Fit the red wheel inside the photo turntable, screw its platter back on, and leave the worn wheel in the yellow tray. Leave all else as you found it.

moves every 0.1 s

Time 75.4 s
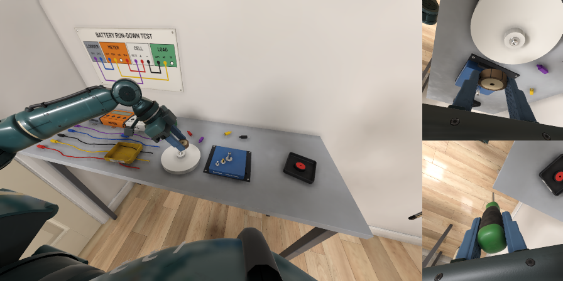C540 R605539278500600500459500591029e633519217 L474582338550587504492500600039e387548295

L435499516
L435499515
L435499515500500501500
L435499515
L435499515
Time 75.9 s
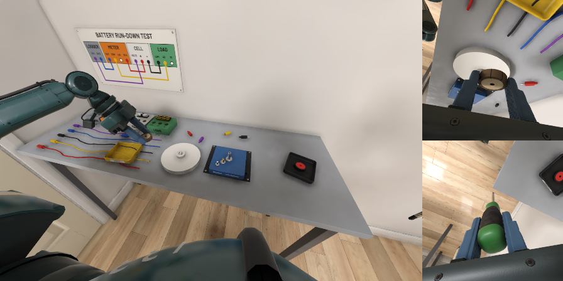C540 R605539278500600500459500591029e633519217 L441581346550587504492500600039e377544280

L437500515
L441503513
L451512511
L465521508
L482524505
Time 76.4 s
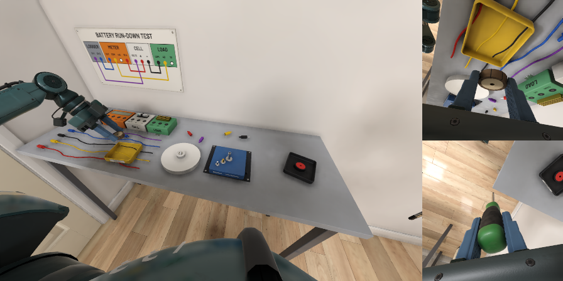C540 R605539278500600500459500591029e633519217 L414585352550586504492500600039e376543277

L494520502
L500511500
L500504499500500501500
L500500500
hold
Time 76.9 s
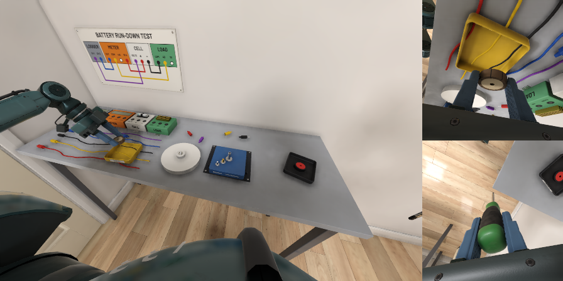C540 R605539278500600500459500591029e633519217 L412590353549587504492500600039e376543277

L501500500
L502502495
L504506490
L503514490
L502522494
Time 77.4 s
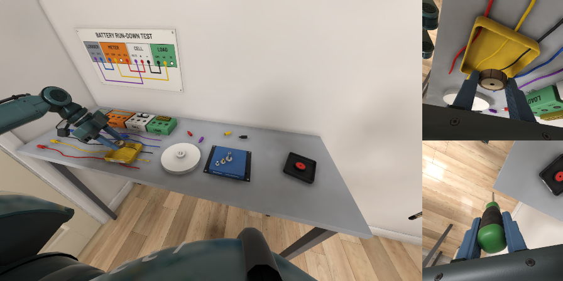C540 R605539278500600500459500591029e633519217 L413594350549587504492500600039e375543275

L500526498
L500525499
L500519500
L500513500
hold
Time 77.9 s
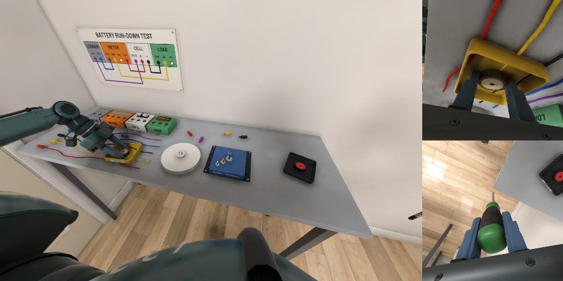C540 R605539278500600500459500591029e633519217 L413604349550587504492500600039e375544275

hold
L500502500
hold
hold
hold
L500501500500500500510
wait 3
